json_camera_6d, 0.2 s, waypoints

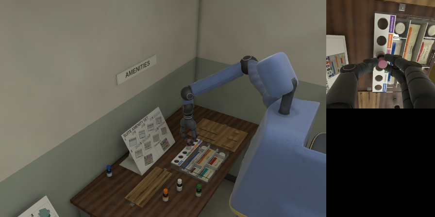R 176 219 2068, 6 88 48, 83 22 -51, 12, tips 0 -17 177, 15 18 178, -15 18 178. Base. Camera 1365, 0 -86 -52
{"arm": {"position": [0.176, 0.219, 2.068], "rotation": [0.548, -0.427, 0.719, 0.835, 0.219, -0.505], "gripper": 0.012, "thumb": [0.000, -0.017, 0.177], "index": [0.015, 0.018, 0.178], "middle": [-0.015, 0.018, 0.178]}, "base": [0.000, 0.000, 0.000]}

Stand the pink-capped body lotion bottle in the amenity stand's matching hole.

{"arm": {"position": [0.176, 0.236, 2.078], "rotation": [0.541, -0.432, 0.722, 0.839, 0.228, -0.493], "gripper": 0.000, "thumb": [0.000, -0.007, 0.173], "index": [0.015, 0.012, 0.176], "middle": [-0.015, 0.008, 0.175]}, "base": [0.000, 0.000, 0.000]}
